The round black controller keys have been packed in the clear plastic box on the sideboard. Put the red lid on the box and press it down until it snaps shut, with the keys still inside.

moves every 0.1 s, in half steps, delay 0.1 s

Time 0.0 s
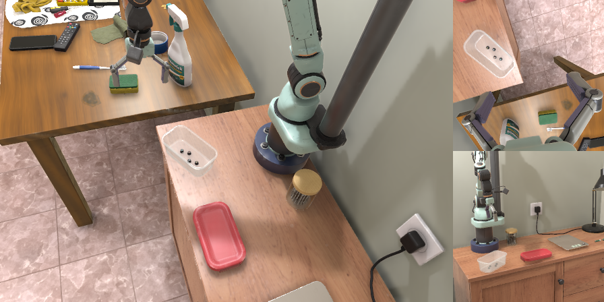C553 R468631392494599487405490469092e535563403

hold
R503508490498500497500
R513520476493500493500
R526540453486502488500
R538560429480502482500
R549574412475502478500
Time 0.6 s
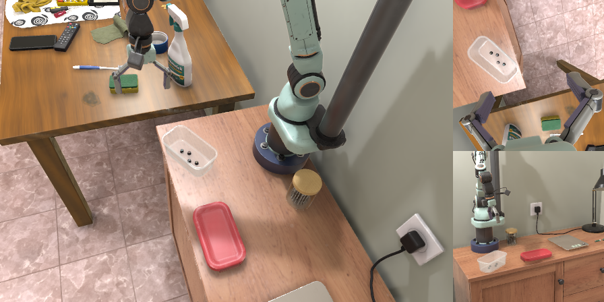C553 R469634389496599485405492469092e535563403

R553582402473502475500
R557584399472502473500
R557584397471502472460
R558584398471502472460
R557584397469502473460
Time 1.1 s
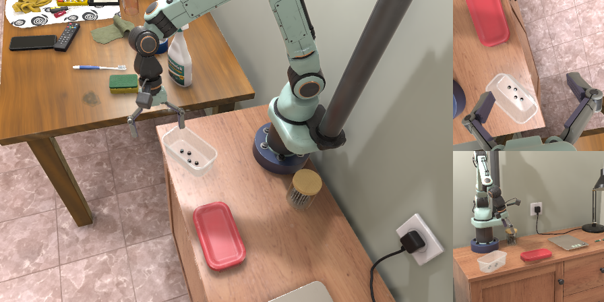C553 R479650370513594467404503471092e528567402

R558586398469502473500
R557586397469502473460
R557586399471502472468
R558584398471502472500
R557584399471502472500
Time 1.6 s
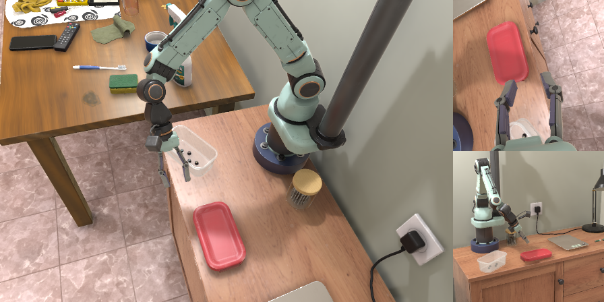C553 R489665353527583451405513471037e516575400

R558584398472502473500
R551576408474502477500
R543564421478502479500
R530546445482502485500
hold
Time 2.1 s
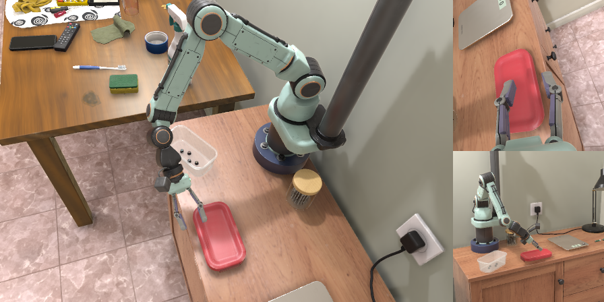C553 R500681334540566437408525468038e502591395

hold
hold
hold
R500500500
R500500500500500500496
R503504498
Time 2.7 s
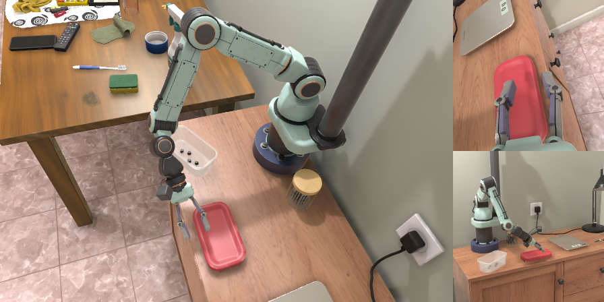C553 R502683331541563434409526468038e499596394

R507510495
R513524491
R519536485503502500500
R520542483
R519538485
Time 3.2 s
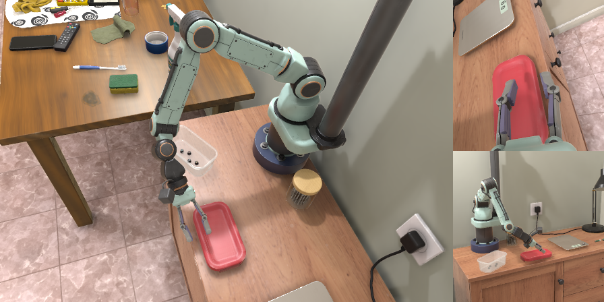C553 R503686330541563434409526468034e499598393

R513528491
R508516494
hold
hold
hold
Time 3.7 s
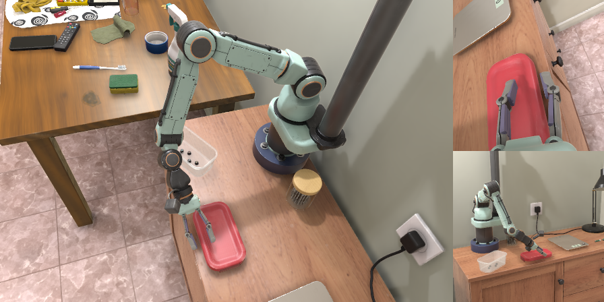C553 R506691328540564435409526469034e498601391

hold
R500504497
R501510494
R501514492
R501516492
R501512494
hold
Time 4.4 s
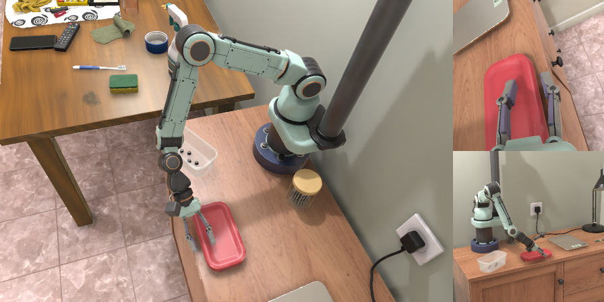C553 R506693327540564435409526469034e497603390

hold
R500502500499500498466
hold
R500500500
hold
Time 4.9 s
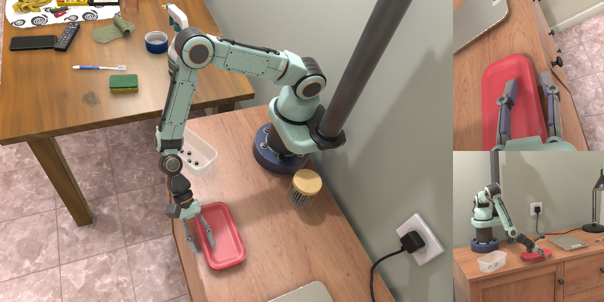C553 R506694326541564434409526469028e497604389

hold
hold
hold
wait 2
R500488500
R499474506501498502500
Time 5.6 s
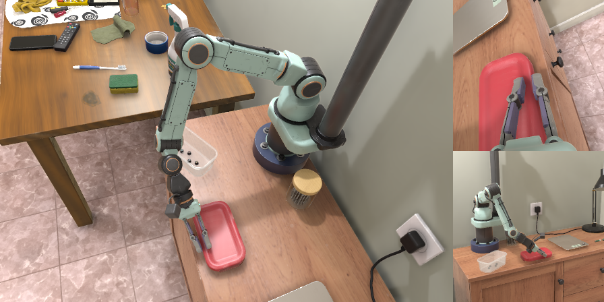C553 R506694326541563434409526469011e497604390

R495450521501494502500
R490430541501488502500e524440524
R484414567501480502500e531428537
R480408590504474502500
R476414609507468507500
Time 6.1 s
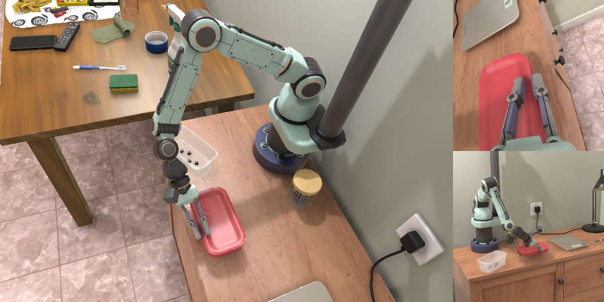C553 R504683333544564437410526464011e500596393

R474426623511464509500
R469446634515462514500
R468464639517460517500
R466480641519460521500
R469490637518462522500
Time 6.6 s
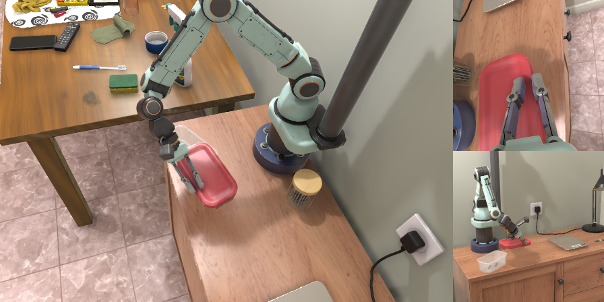C553 R499671353551571451418523448011e507584401

R472498624515464519500
R475504608511470516500
R480508583509476513500
R486510561506482508500
hold
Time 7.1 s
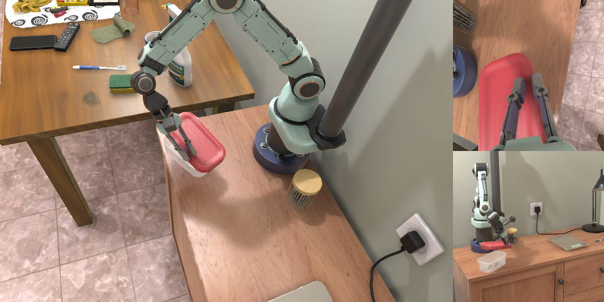C553 R494671376550581469428519433011e510580402

R497504519
hold
hold
R500500500501500502500
hold
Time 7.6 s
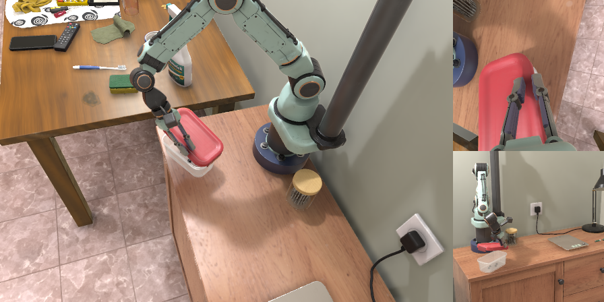C553 R493672380550582473431519430011e510580402

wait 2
R500500500
hold
R500504500
R499512498499500498500
R499520498
R499524498
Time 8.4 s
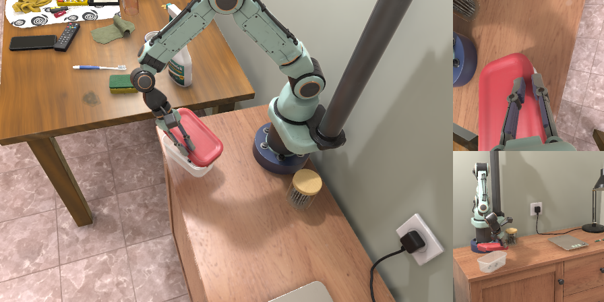C553 R493672380549583473431518430011e510580401

R497526500
R497526500
R497522502
R495514506
R491508509
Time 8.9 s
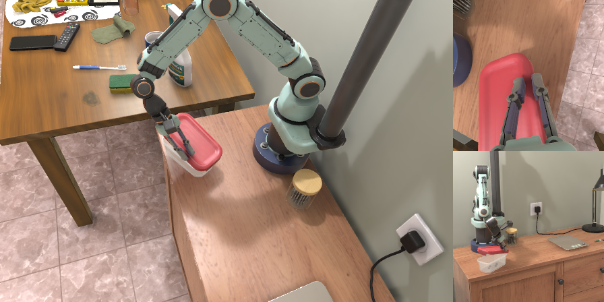C553 R493676380550582473431518430011e507583401

R490504510
R488506511494500495500
R486512512484500484500
R486518512477500474500
R488522511476500473500
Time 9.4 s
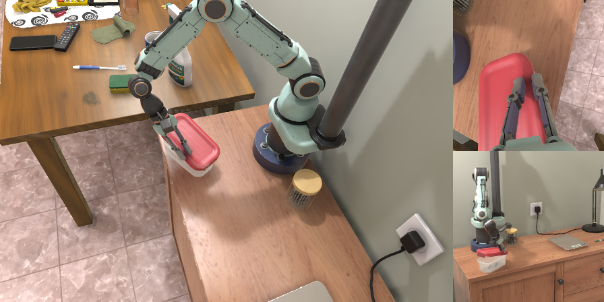C553 R491678381551582472431518430011e505586403

R490522510478500476500
R493522507481500479500
R495518506484500484500
R496512505489500488500
hold
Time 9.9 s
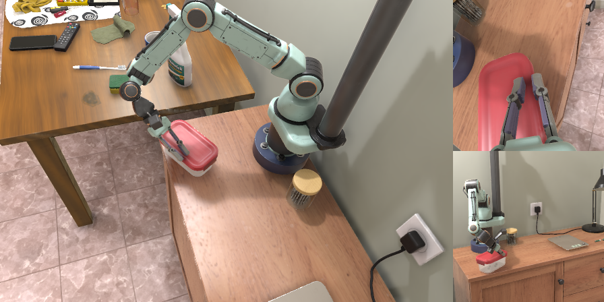C553 R489682383563568461434519427011e497599414

R498502501
hold
hold
hold
R500502500500500500515
hold
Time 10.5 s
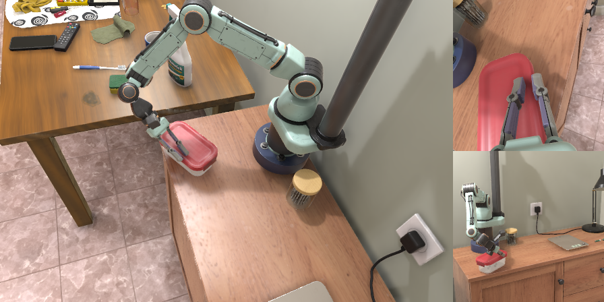C553 R489683384565564459435519426011e497602417

hold
R500500500
hold
hold
R500488500
R500470500
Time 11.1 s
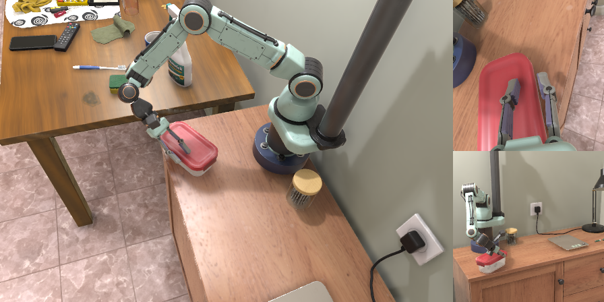C553 R489683384565564459435519426026e497602417

R501460504498502501474
R504468512496506501500
R507482524488514501500
R510494539480524502500
R514500551473532504500
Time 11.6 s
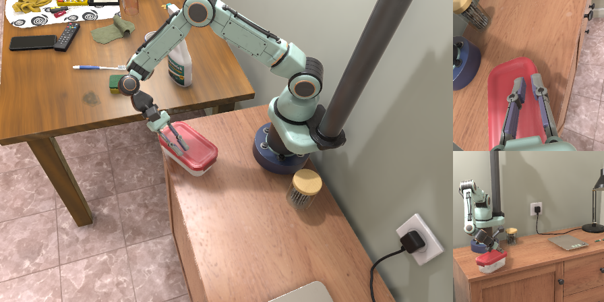C553 R489678385564563456433517427001e499599419

R515502560470536506500e524500573
R515508556473534507500
R512516545479528508500
R509526530485518506500
R504534517492510503500
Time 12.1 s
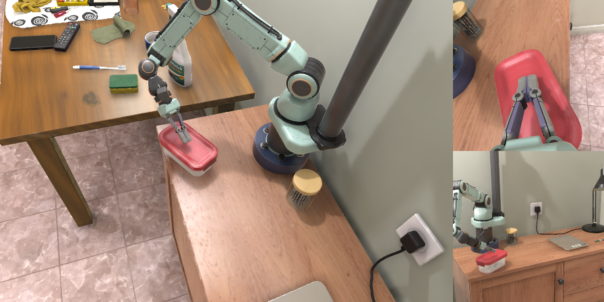C553 R492679395551556434419503441000e503599432

R503536508
R500536503
R500532500
R500530500
R500534500
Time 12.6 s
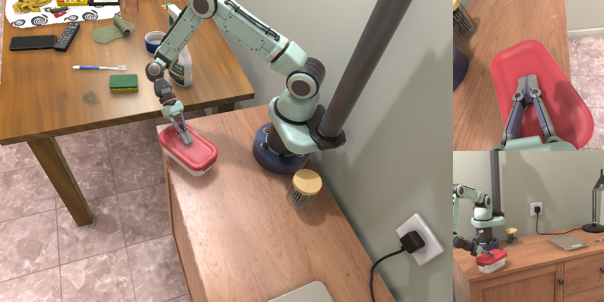C553 R492684397547553430417500444000e502604434

R500538500
R500542500
R500500500500500500500
hold
hold
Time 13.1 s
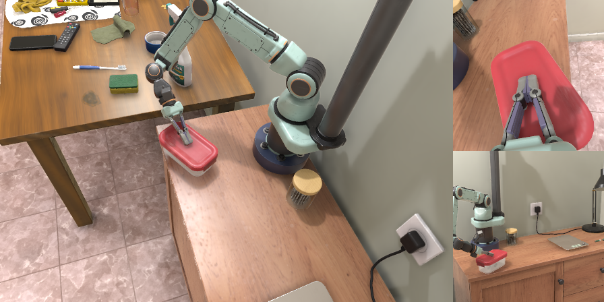C553 R492684397548551429418499443000e502606436

hold
hold
R500488500503500500500
R503472500506500501540
R513446501508502501540
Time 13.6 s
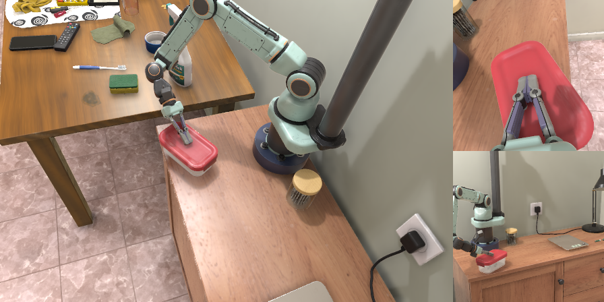C553 R492684397548551429417499444000e502605436

R528424502510502503540
R549410504511502505540
R565408506512500506540
R564422504509500506540
R551442503508500504540
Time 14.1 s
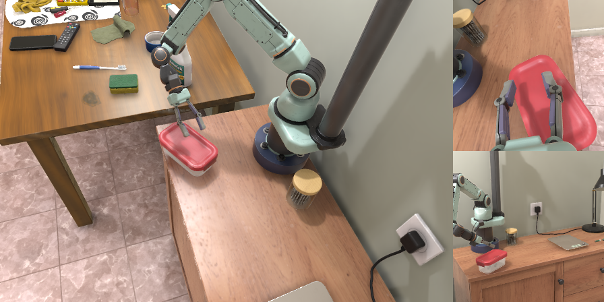C553 R498671398546557432417500444041e509589432

R531466503504500502538
R516482501
hold
R503498500
hold
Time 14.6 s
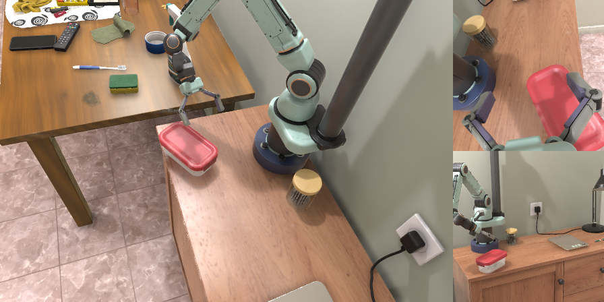C553 R504663398545560434417500444092e516580428

hold
hold
hold
hold
hold
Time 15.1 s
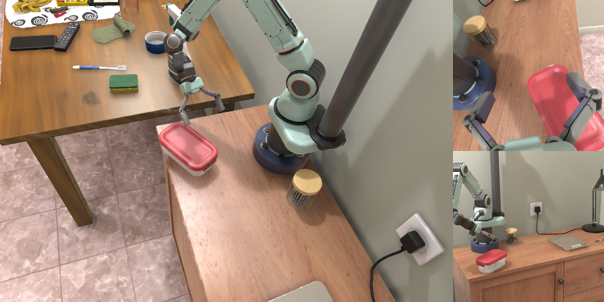C553 R504663398545560434417500444092e516580428

hold
hold
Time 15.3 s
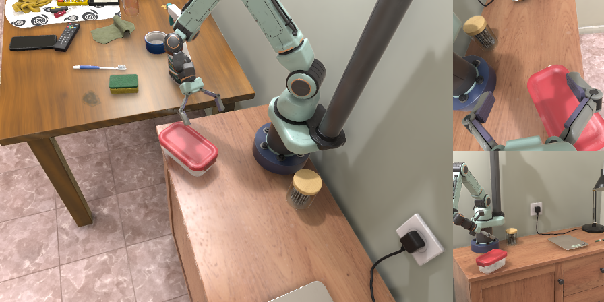C553 R504663398545560434417500444092e516580428

hold
hold
hold
hold
hold
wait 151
done
